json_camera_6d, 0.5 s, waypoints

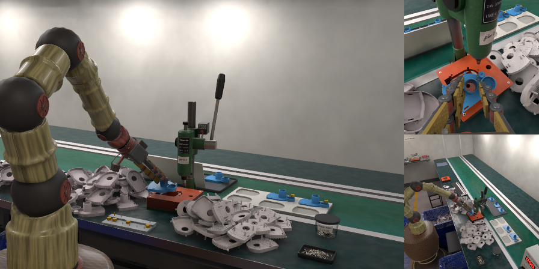R -149 152 1640, 55 62 55, 59 17 -79, 27. Base. Camera 596, 3 -98 -20
{"arm": {"position": [-0.149, 0.152, 1.640], "rotation": [0.584, -0.764, 0.273, 0.594, 0.173, -0.786], "gripper": 0.027}, "base": [0.000, 0.000, 0.000]}

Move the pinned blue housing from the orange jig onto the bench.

{"arm": {"position": [-0.180, 0.194, 1.569], "rotation": [0.515, -0.780, 0.356, 0.712, 0.158, -0.684], "gripper": 0.016}, "base": [0.000, 0.000, 0.000]}
